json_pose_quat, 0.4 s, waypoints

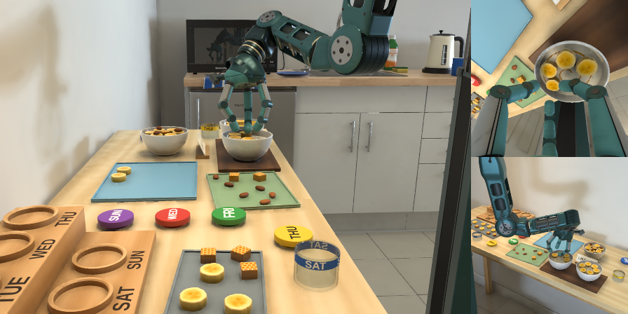R 354 -91 916, -10 29 -95, -77 -63 -11, 36, tips 0 -27 152, 23 13 152, -23 13 152. Base. Camera 104 850 1109, 27 -93 -26, -96 -28 0
{"arm": {"position": [0.354, -0.091, 0.916], "rotation": [0.109, -0.896, 0.416, 0.108], "gripper": 0.036, "thumb": [0.000, -0.027, 0.152], "index": [0.023, 0.013, 0.152], "middle": [-0.023, 0.013, 0.152]}, "base": [0.000, 0.000, 0.000]}

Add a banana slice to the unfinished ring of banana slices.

{"arm": {"position": [0.488, -0.009, 0.909], "rotation": [0.046, -0.905, 0.421, 0.047], "gripper": 0.038, "middle": [-0.024, 0.013, 0.152]}}
